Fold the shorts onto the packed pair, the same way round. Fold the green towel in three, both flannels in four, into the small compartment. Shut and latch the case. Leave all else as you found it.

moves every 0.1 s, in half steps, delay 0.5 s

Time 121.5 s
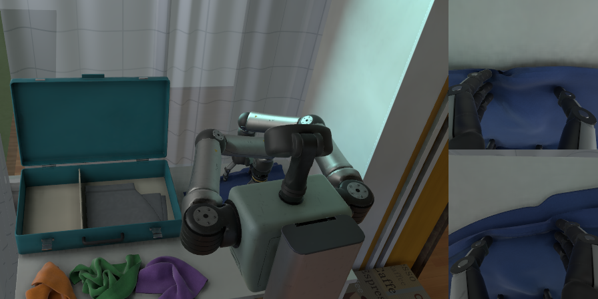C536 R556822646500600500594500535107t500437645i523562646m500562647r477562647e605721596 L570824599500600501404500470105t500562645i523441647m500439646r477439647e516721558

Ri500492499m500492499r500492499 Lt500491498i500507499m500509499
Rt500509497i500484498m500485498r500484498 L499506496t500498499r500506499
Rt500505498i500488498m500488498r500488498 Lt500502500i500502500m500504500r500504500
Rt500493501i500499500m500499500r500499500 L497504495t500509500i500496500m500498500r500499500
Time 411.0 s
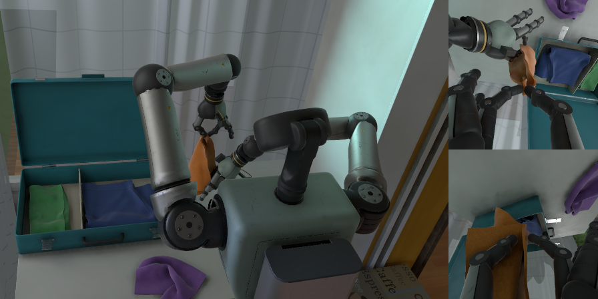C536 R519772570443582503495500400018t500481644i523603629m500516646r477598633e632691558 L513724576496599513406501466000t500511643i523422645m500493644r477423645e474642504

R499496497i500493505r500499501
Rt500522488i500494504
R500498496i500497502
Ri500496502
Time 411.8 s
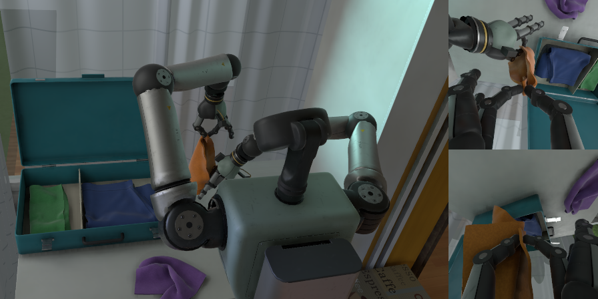C536 R518771569442582503495500400000t500488643i523589640m500506642r477589640e632691558 L513724576496599513406501466000t500511643i523422645m500493644r477423645e474642504

Ri500496502
Ri500496502
hold
Ri500497501
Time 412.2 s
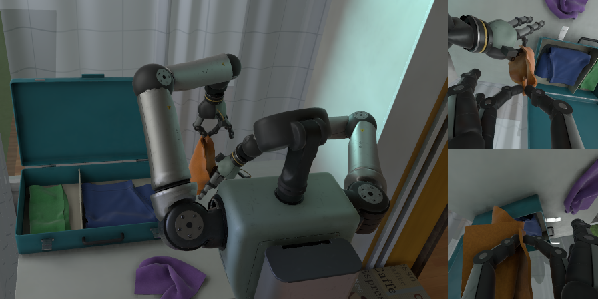C536 R518771569442582503495500400000t500488643i523585642m500506642r477589640e632691558 L513724576496599513406501466000t500511643i523422645m500493644r477423645e474642504

hold
hold
Ri500499500
R501498498501500498500
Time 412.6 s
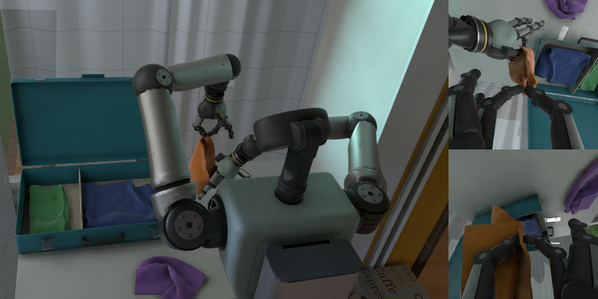C536 R518771569442582503495500400000t500488643i523581644m500506642r477589640e632691558 L513724576496599513406501466000t500511643i523422645m500493644r477423645e474642504

R503498499 L501500498500502500500
R503498499501498498500 L501500498500504500500
R504498500 L499498497502504501500
R504498502501500498500 L499498497502506501500
R508496502502500496500 L499500497502510501500
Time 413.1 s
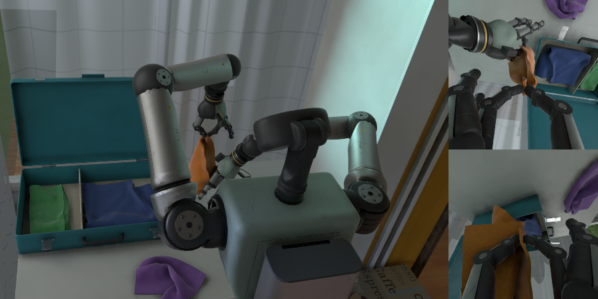C536 R519772569443582503495500400000t500488643i523578645m500506642r477589640e632691558 L513724576496599513406501466000t500511643i523422645m500493644r477423645e474642504

R512496503503498495500 L498502499501514503500
R515496505503496493500 L499502502501516503500
R516496508502498492500 L500500500501518503500
R516496508502498492500 L500502500501520503500e504496500
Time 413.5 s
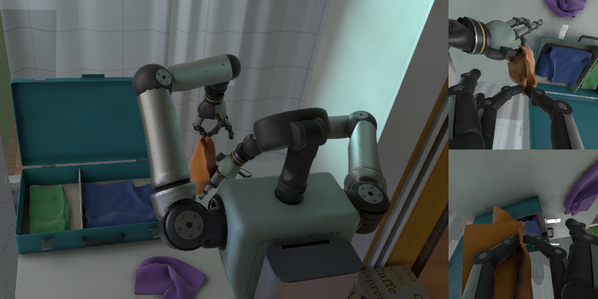C536 R519772570444583503495500400000t500488643i523577645m500506642r477589640e632690558 L513724576496599514405501469000t500511643i523422645m500493644r477423645e474642504

R519498507504498491500 L500504500501520503500
R521496508504496491500 L498504499501522503500
R521496508502496490500e492480498 L498504499501524503500
R520494509502498490500 L497504501501522503500
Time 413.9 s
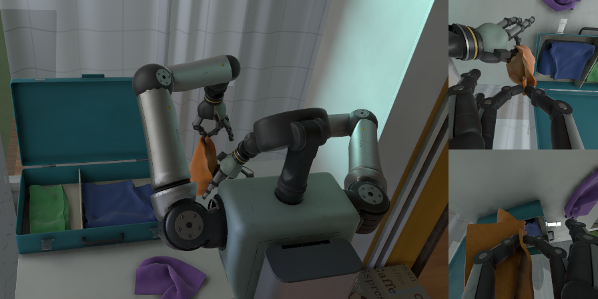C536 R522771571447585503497502400000t500488643i523577645m500506642r477589640e632688558 L513725577496599515402499479000t500511643i523422645m500493644r477423645e474642504

R520494509504498491500 L497506501502522501500
R522494510502496490500 L498506499502522501500
R522494510502496490500 L498506499501522503500
R522492510504498491500 L497506501503522504500
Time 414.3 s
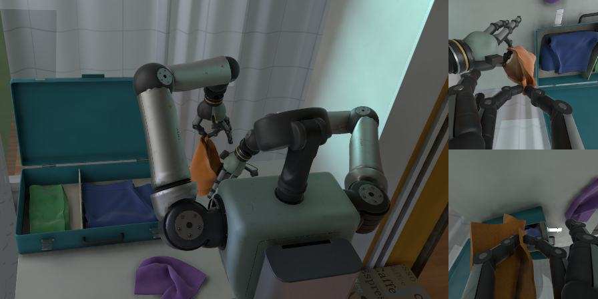C536 R527771573453588504499504400000t500488643i523577645m500506642r477589640e632686558 L513726578497599516400497495000t500511643i523422645m500493644r477423645e474641503

R524492509504498491500 L496508500503524504500
R523490508502498490500 L495508497501522503500
R522490510502496490500 L496508498501522503500
R522490510504496491500 L498508499501524503500e504500500
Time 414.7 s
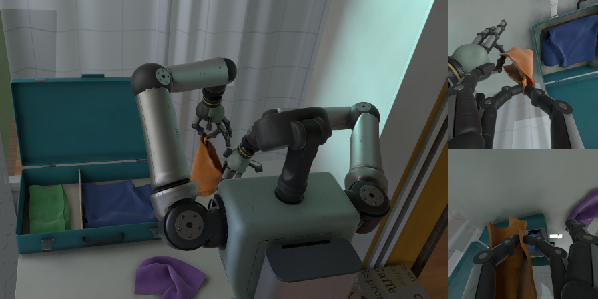C536 R531770576459591505502506400000t500488643i523577645m500506642r477589640e631682557 L512727578498599517401496512000t500511643i523422645m500493644r477423645e473641503

R522492510504498491500 L498510499501524503500e504498500
R522490510502498490500 L498510499501522503500
R520488509502496490500 L498510499503522504500
R520488509504496491500 L496512498503522504500
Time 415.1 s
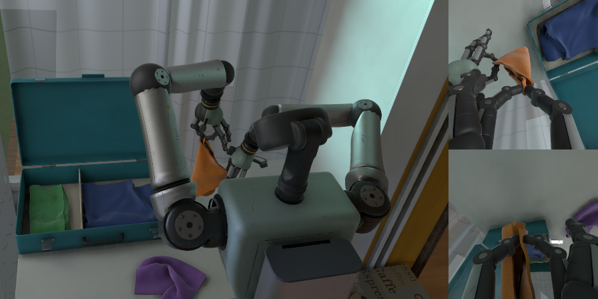C536 R536768579465593506504508400000t500488643i523577645m500506642r477589640e631679557 L512729579499598518404494529000t500511643i523422645m500493644r477423645e472642503

R520486509504498491500 L498512499501522503500
R520486509502498490500 L499512497501522503500
R522486510502498490500 L501514498501522503500
R519486511504496491500 L498514499501522503500
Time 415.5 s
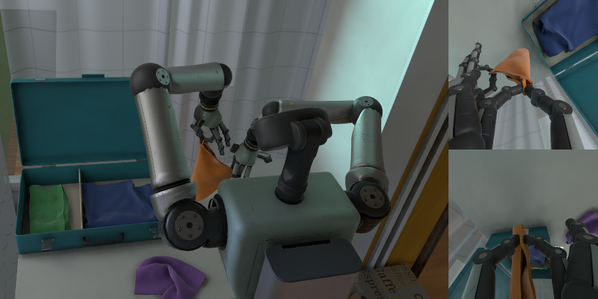C536 R541767581471596508507510401000t500488643i523577645m500506642r477589640e631676556 L511732579500598518411491545000t500511643i523422645m500493644r477423645e472641502

R519486511505496489500 L498514499501522503500
R518486509502498490500 L500512500503522504500
R516486508502498490500e485480495 L500512500503524504500
R514488509504498491500 L501512498501524503500
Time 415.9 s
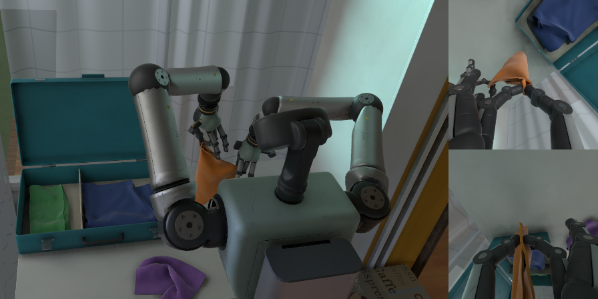C536 R545765584477597509510512401000t500488643i523577645m500506642r477589640e630672555 L511734580500598519419489557000t500511643i523422645m500493644r477423645e472642503

R514486509504496491500 L501512498501522503500
R514486509502496490500 L503512499501522503500e491520514
R514488507502498490500 L504512500501522503500
R514486509504498491500 L504514502501522503500
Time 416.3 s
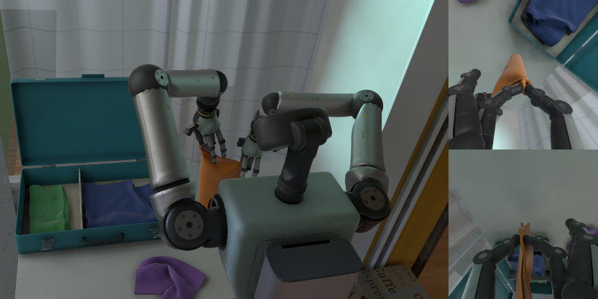C536 R550762587484598511513513402000t500488643i523577645m500506642r477589640e629669554 L511738580502598520431487571000t500511643i523422645m500493644r477423645e471643503

R515484509504496491500 L505514503503522504500
R517484510503496488500 L508516502504522502500
R519482511504496486500 L509518500501520503500
R518482513505496485500 L510520502501518503500
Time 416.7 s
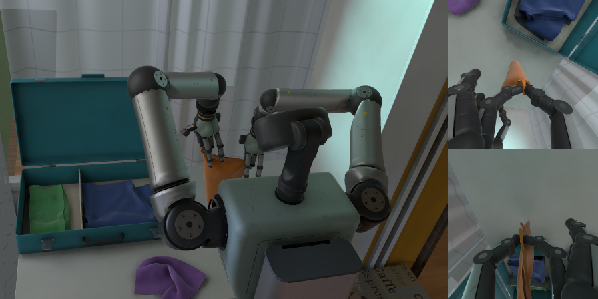C536 R553759589491599513517515402000t500488643i523577645m500505642r477589640e626665553 L511741580503598519445485582000t500511643i523422645m500493644r477423645e470644504

R516484512505496485500 L511520505502516501500e505520518
R515484511504496486500 L511516505502512501500e500524518
R513484510505496489500 L509514504500510500500e503522517
R512488508503498493500 L508510502500508500500e505516513
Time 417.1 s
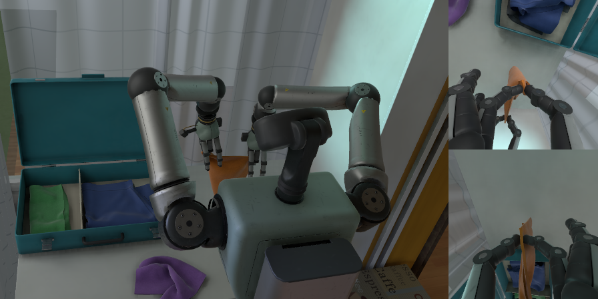C536 R557756592498599516520516403000t500488643i523577645m500505642r477589640e624663552 L513745581504598520459483590000t500511643i523422645m500493644r477423645e470646506

R510492502503498495500 L507506499e506510511
R506494501 L505504498502502501500e506508510
R504496500502500496500 L503502499
R502496501 L503502499500502500500
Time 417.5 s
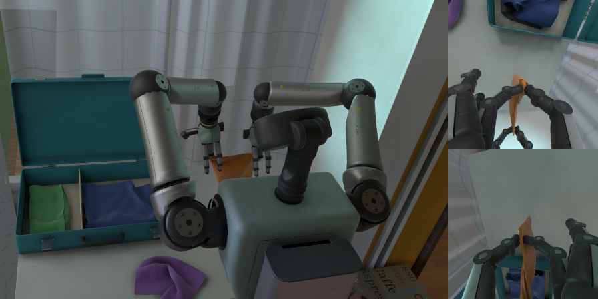C536 R561753595508598519525517405000t500488643i523577645m500505642r477589640e619659551 L515749583505598520469483594000t500511643i523422645m500493644r477423645e471649509

R500496500
hold
R502498496500498500500
hold
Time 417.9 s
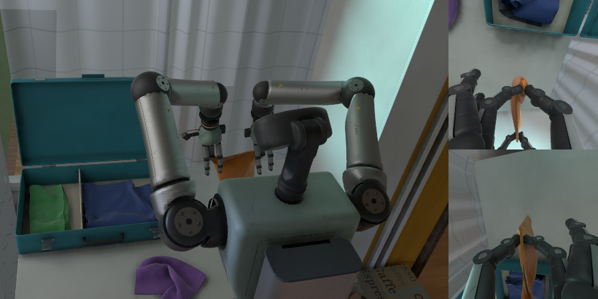C536 R562752596511597521527517405000t500488643i523577645m500505642r477589640e618658551 L516751583505598520472482595000t500511643i523422645m500493644r477423645e472651510

R501498498
hold
hold
hold
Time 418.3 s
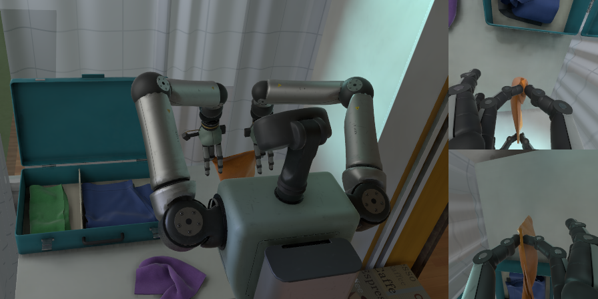C536 R563751597512597521527517405000t500488643i523577645m500505642r477589640e617658550 L517752584506598519473483595000t500511643i523422645m500493644r477423645e472651511

hold
hold
hold
hold
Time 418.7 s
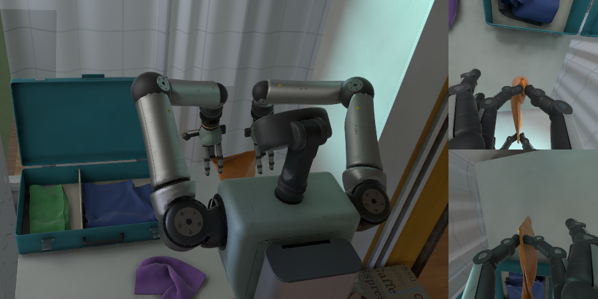C536 R563751597512597521527517405000t500488643i523577645m500505642r477589640e617658550 L517751584506598520473483595000t500511643i523422645m500493644r477423645e472651511

hold
hold
hold
hold
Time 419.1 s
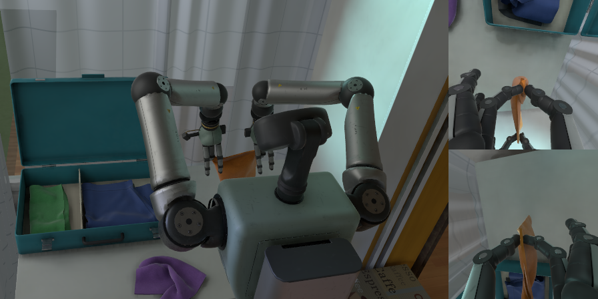C536 R563751597512597521527517405000t500488643i523577645m500505642r477589640e617658550 L517751584506598520473483595000t500511643i523422645m500493644r477423645e472651511

hold
hold
hold
hold
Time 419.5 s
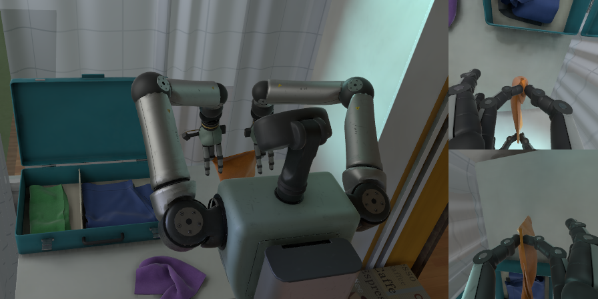C536 R563751597512597521527517405000t500488643i523577645m500505642r477589640e617658550 L517751584506598520473483595000t500511643i523422645m500493644r477423645e472651511

hold
hold
hold
hold
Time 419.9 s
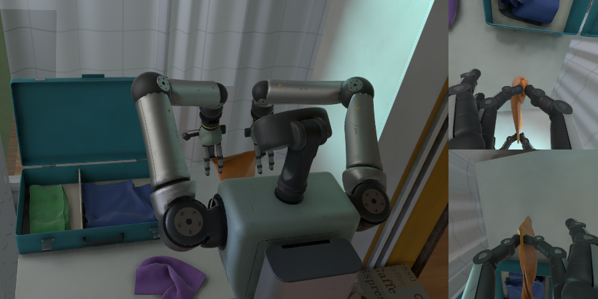C536 R563751597512597521527517405000t500488643i523577645m500505642r477589640e617658550 L517751584506598520473483595000t500511643i523422645m500493644r477423645e472651511

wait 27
R500496496 L501500498500502500500
R500494496 L499500497501502498500
R499494497 L500502496
R499492497 L500502496502500496500
R498492495501500498500 L500502496500500496500
R498488495e485492495 L500504496501500494500
R496486494e484486492 L500506496502500492500
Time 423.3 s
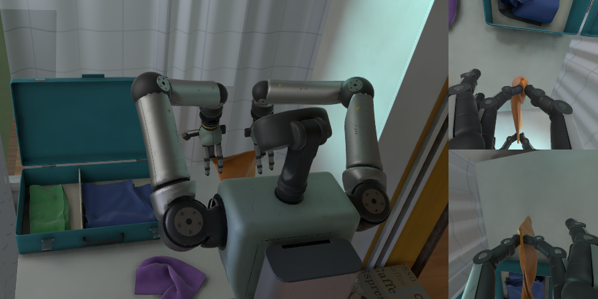C536 R563751597512597521527517405000t500488642i523577645m500506642r477589640e617658550 L517752584506598519474483595000t500511643i523422645m500493644r477423645e472651511

R494482493e483482490 L499508493501502489500
R493478492499502497500e480484491 L501510494501502487500
R491474491e477486492 L503514495502502486500
R489472490499500497500 L502516496502502486500
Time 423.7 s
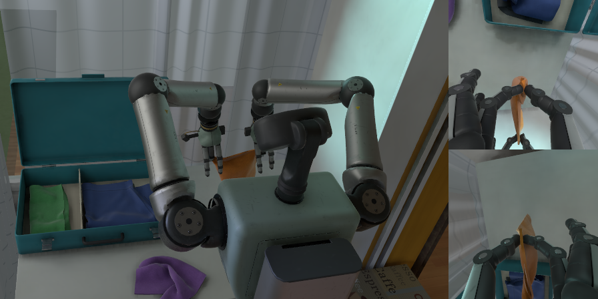C536 R562750597512597521527517405000t500488642i523577645m500506642r477589640e616657550 L517752584508598520473483595000t500511643i523422645m500493644r477423645e470652511

R491472491 L503516495503502484500
R490472489501500498500 L505516494503502484500
R488472488e474480485 L507516494501502483500
R485470489499500497500e466474478 L509516495501502483500
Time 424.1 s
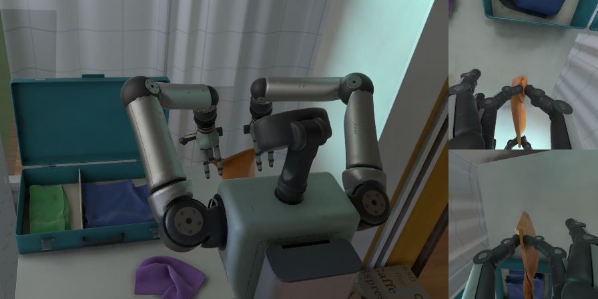C536 R561747596514597521527517405000t500488642i523577645m500506642r477589640e614653548 L517754583516597520473484595000t500511643i523422645m500493644r477423645e465655510

R485470489499500497500e466480482 L509516495503502484500
R483472490499500497500e471488486 L510516498503502484500
R483474490e472490489 L512514499503500484500
R484476488501500498500e470486484 L512514499503500484500
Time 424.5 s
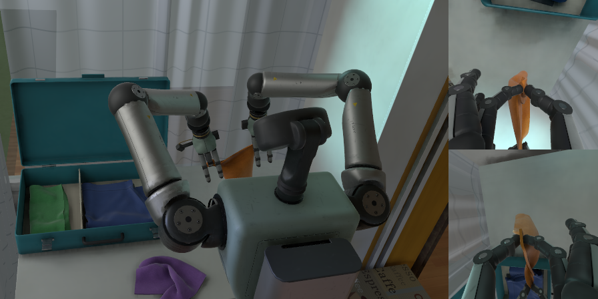C536 R559742594515597521527516405000t500488642i523577645m500506642r477589640e611650546 L518758582526594522472486595000t500511643i523422645m500493644r477423645e458660508

R484476488501500498500m500471481e466482478 L512512497502502486500
R482476487499500497500e467486480 L513512495501502485500
R482476487 L514510498502502486500
R483478490501500498500 L513510500502502486500
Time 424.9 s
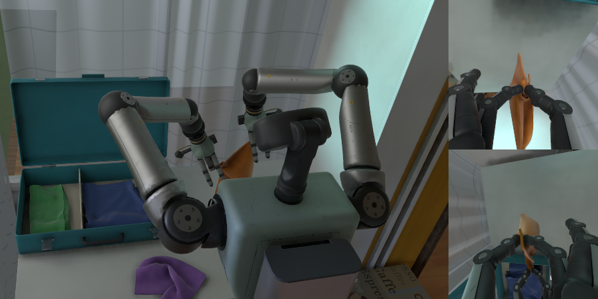C536 R555735592517596520528515405000t500488642i523577645m500506642r477589640e606645541 L520762582539590522472488595000t500511643i523422645m500493644r477423645e452666508

R485480491501502498500 L514508498502500490500
R487486490 L512506497501500494500
R489488490499500497500 L512502497
R493490492e476494486 L510502498501500498500
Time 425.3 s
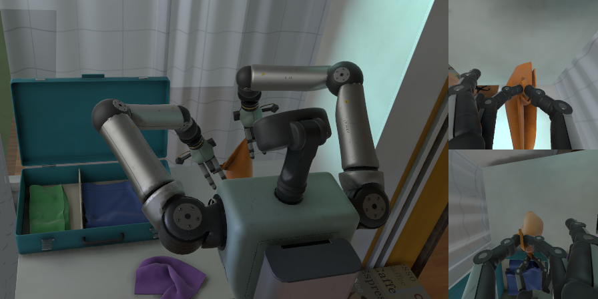C536 R551730590519596520528514405000t500488642i523577645m500506642r477589640e600641537 L523765582549584523472490595000t500511643i523422645m500493644r477423645e447672507

R496492494e481492484 L508502497501500498500
R498492495e487494490
R498494495e489500495 L504500497501500498500
hold
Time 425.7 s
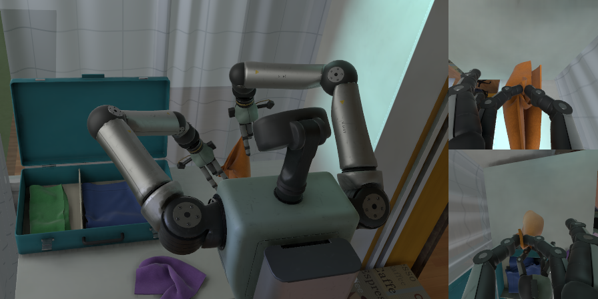C536 R547727588520596520527514405000t500488642i523577645m500506642r477589640e596640535 L526767582555580524471491595000t500511643i523422645m500493644r477423645e445677507

R499496497 L504500497
L505500498t500480489m500530481
Lt500484493i500501500m500524487r500500501
L501500498t500486494i500500501m500521489
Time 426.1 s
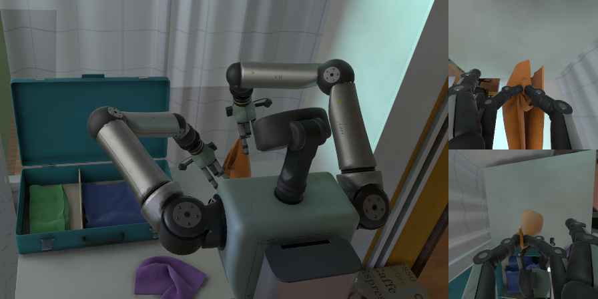C536 R546725587521596520528514405000t500488642i523577645m500506642r477589640e592638532 L527768582557579524471492595000t500511643i523422645m500493644r477423645e445678507

Lt500491496i500494497m500515493r500493497
L499500497t500499500i500486492m500502499r500486492
Lt500506502i500486492m500493502r500481489
Lt500507502i500483489m500491502r500484489
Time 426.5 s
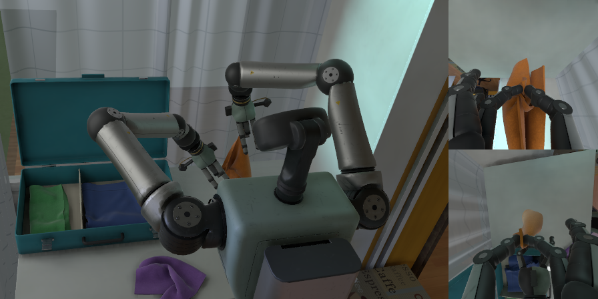C536 R545725587521596520528514405000t500488642i523577645m500506642r477589640e592637531 L528768582557578524471492595000t500511643i523422645m500493644r477423645e445678507

Lt500508502i500486490m500491502r500488491
Lt500504501i500490492m500495501r500494495
Lm500499500r500496497
Lt500501500m500499500r500496496
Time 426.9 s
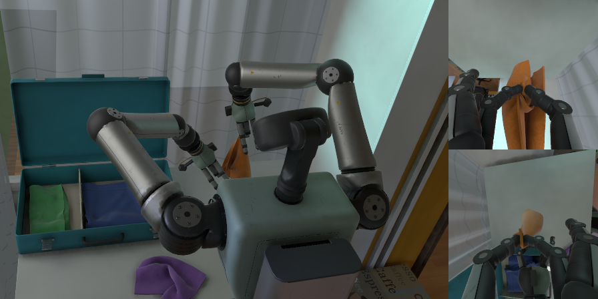C536 R545725587521596520528514405000t500488642i523577645m500506642r477589640e592637531 L527768582557578524471492595002t500511643i523418643m500492645r477417643e445679507

Lt500504500m500497500r500497497
L501498498
hold
hold
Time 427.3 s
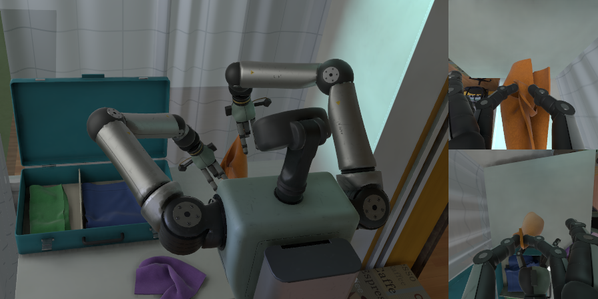C536 R545725587521596520528514405000t500488642i523577645m500506642r477589640e592637531 L527768581557578524471492595017t500518645i523400631m500483647r477403634e445679507

hold
Lm500499500
Lt500504500m500496500
L501500498
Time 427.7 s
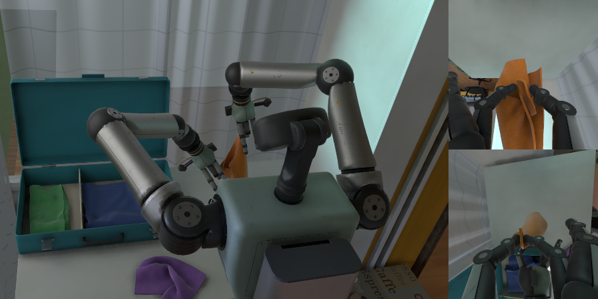C536 R545725587521596520528514405000t500488642i523577645m500506642r477589640e592637531 L527768581557578524471492595021t500520645i523398629m500481647r477398630e445679507

hold
hold
hold
hold
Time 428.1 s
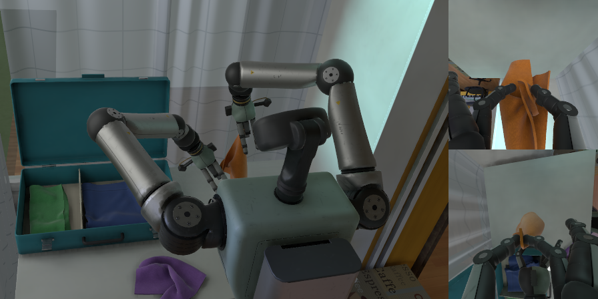C536 R545725587521596520528514405000t500488642i523577645m500506642r477589640e592637531 L527768581557578524471492595024t500522645i523398629m500480647r477398629e445679507

hold
L502498496t500501500m500499500
L494498495t500502500m500498500
L486498493
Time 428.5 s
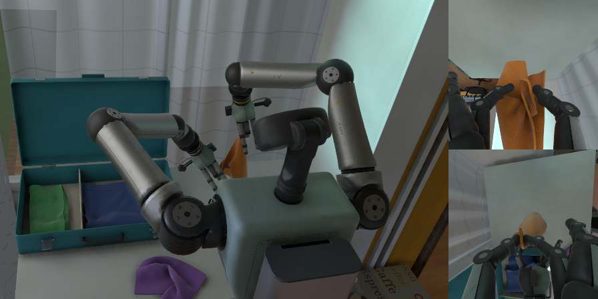C536 R545725587521596520528514405000t500488642i523577645m500506642r477589640e592637531 L527768581557578524471492595031t500525645i523398629m500477647r477398629e445679507

L476500491501500498500
L468500489
L464500487501500498500
L466500488
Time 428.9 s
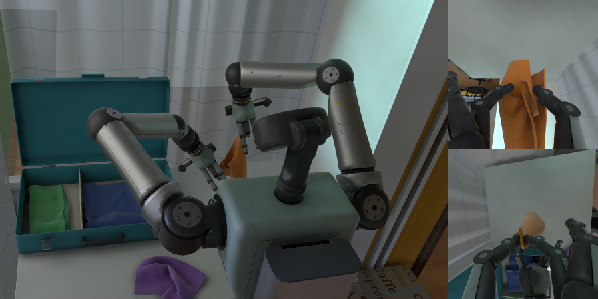C536 R545725587521596520528514405000t500488642i523577645m500506642r477589640e592637531 L527768581557578524471492595032t500526645i523398629m500476647r477398629e445679507

L468500489501502498500e485500484
L468500489e485502484
L468500489501500498500e485506484
L472500489e483512483
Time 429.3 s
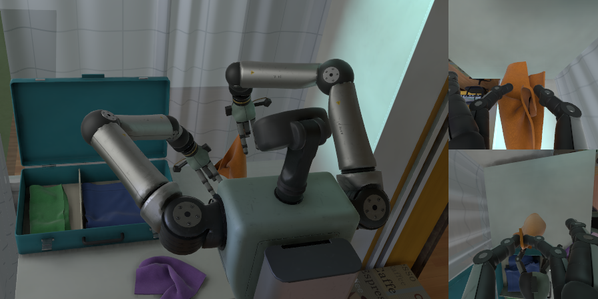C536 R545725587521596520528514405000t500488642i523577645m500506642r477589640e592637531 L522769580558578524471492595035t500527645i523398629m500475647r477398629e441679503

L477498492e484516486
L486500493e492516494
hold
L501498498500500500500
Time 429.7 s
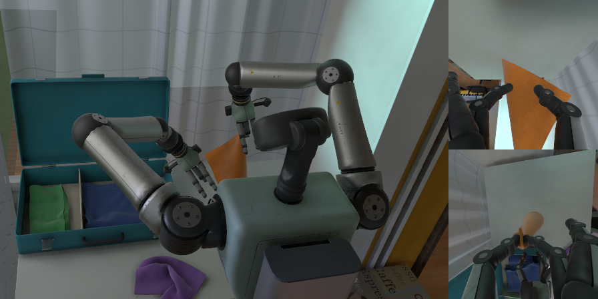C536 R545725587521596520528514405000t500488642i523577645m500506642r477589640e592637531 L514769578559577524472491596035t500527645i523398629m500474647r477398629e437679499

hold
hold
hold
hold
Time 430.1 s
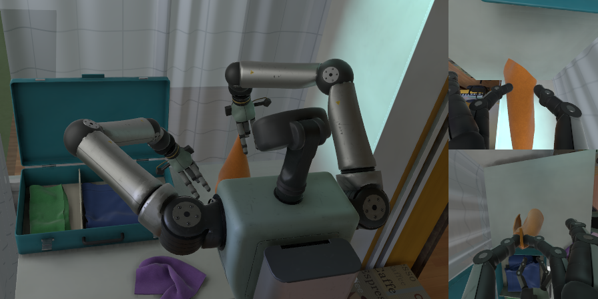C536 R545725587521596520528514405000t500488642i523577645m500506642r477589640e592637531 L508769576560576525471492595035t500527645i523398629m500474647r477398629e433682495

R504498497 L504498500
R506498496
hold
R505498498
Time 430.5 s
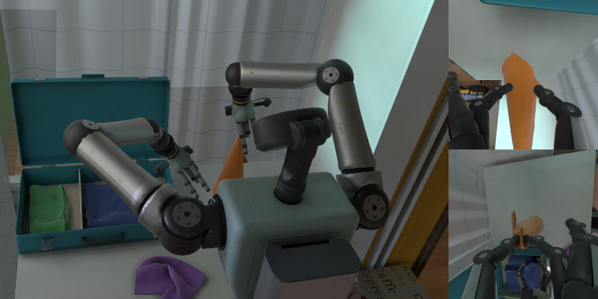C536 R545725587521596520528514405000t500488642i523577645m500506642r477589640e592637531 L508769576560576525471492595035t500527645i523398629m500474647r477398629e433682495

hold
hold
hold
hold
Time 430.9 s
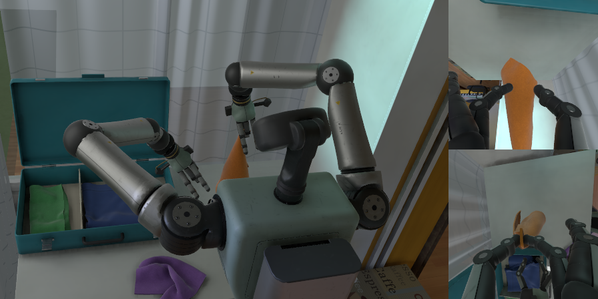C536 R545725587521596520528514405000t500488642i523577645m500506642r477589640e592637531 L508769577560576525471492595035t500527645i523398629m500474647r477398629e433682495

hold
hold
hold
hold
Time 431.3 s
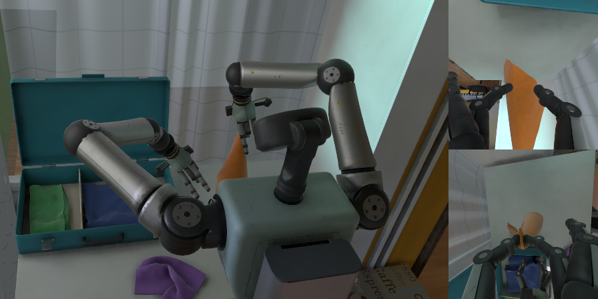C536 R545724587521596520528514405000t500488642i523577645m500506642r477589640e592637531 L509769577560576525471492595035t500527645i523398629m500474647r477398629e433682495

hold
hold
hold
hold
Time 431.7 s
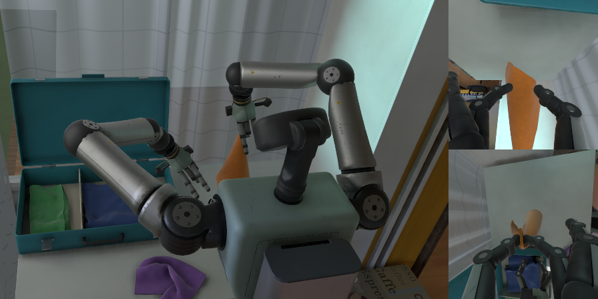C536 R545724587521596520528514405000t500488642i523577645m500506642r477589640e592637531 L509769577560576525471492595035t500527645i523398629m500474647r477398629e433682495

hold
hold
hold
hold
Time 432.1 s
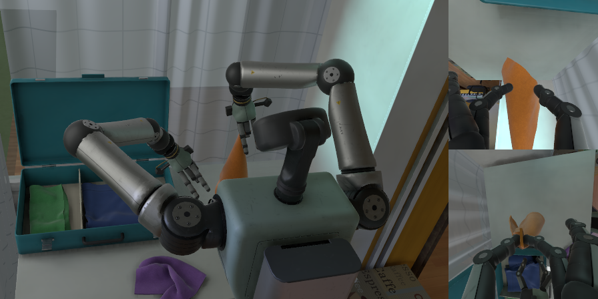C536 R545724587521596520528514405000t500488642i523577645m500506642r477589640e592637531 L508769577560576525471492595035t500527645i523398629m500474647r477398629e433682495

hold
hold
hold
hold
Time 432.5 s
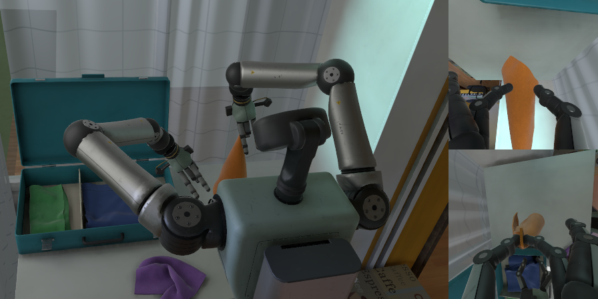C536 R545724587521596520528514405000t500488642i523577645m500506642r477589640e592637531 L508769577560576525471492595035t500527645i523398629m500474647r477398629e433682495

hold
hold
hold
hold
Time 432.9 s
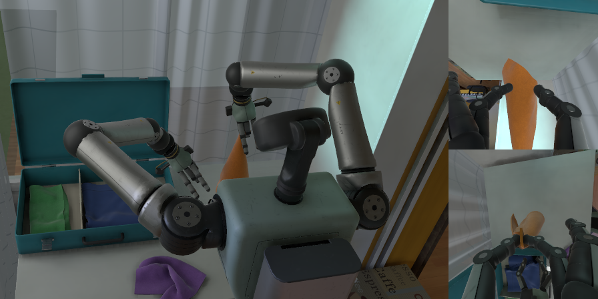C536 R545724587521596520528514405000t500488642i523577645m500506642r477589640e592637531 L508769577560576525471492595035t500527645i523398629m500474647r477398629e433682495

hold
hold
hold
hold
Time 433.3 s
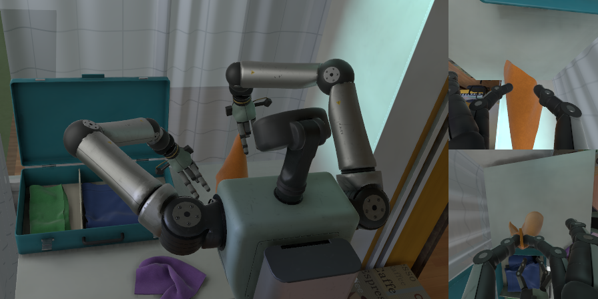C536 R545724587521596520528514405000t500488642i523577645m500506642r477589640e592637531 L508769577560576525471492595035t500527645i523398629m500474647r477398629e433682495

hold
hold
hold
hold
